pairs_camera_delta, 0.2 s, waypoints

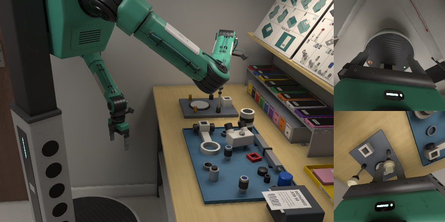R 244 -123 1503, -4 91 42, -25 40 -88, 32. L -234 157 1624, -2 90 43, 68 33 -66, 110. Base. Camera 1494, 2 -90 -43

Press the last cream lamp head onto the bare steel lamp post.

R: position x=+0 y=+0 z=+0 grip=-9 | L: position x=+0 y=+0 z=+0 rotation rx=-0.1 ry=+0.0 rz=+0.0 | base forward=+0 left=+0 turn_left=+0.0
